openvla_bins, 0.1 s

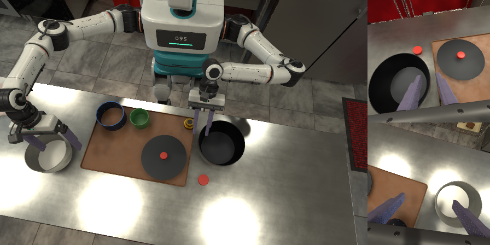R -458 90 765, 5 58 81, -100 3 5, 128. L 69 35 835, -10 83 55, -99 -15 4, 38. Camera 1883, 3 -37 -93

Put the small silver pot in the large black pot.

124 126 127 130 126 130 255 128 128 128 128 128 128 76
